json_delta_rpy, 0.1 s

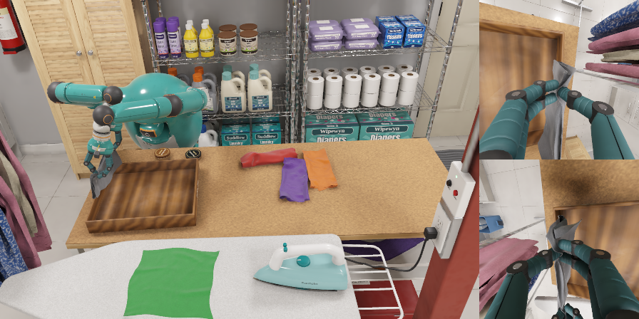R 492 -69 182, 8 -29 -95, -10 95 -29, 0, tips 0 -6 143, 12 7 145, -12 7 145. L 664 -48 181, 19 -26 -95, 12 -95 28, 0, tips 0 7 142, 12 -8 144, -12 -10 145. Base. Camera 1843 644 1102, -81 -11 -58, -9 99 -5

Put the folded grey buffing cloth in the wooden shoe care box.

{"right": {"position": {"x": 0.9, "y": -2.6, "z": -5.3}}, "left": {"position": {"x": 1.0, "y": -3.3, "z": -4.9}, "rotation": {"roll": -0.4, "pitch": -0.3, "yaw": 0.1}}}
